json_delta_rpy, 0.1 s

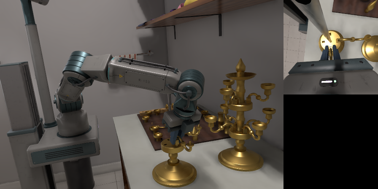R 436 -414 146, -10 43 -90, 98 21 -1, 13. Base. Camera 209 -1083 479, 18 96 -23, 97 -21 -10

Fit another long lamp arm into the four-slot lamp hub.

{"arm": {"position": {"x": 0.0, "y": -0.1, "z": -1.3}, "grip": 0.00}}
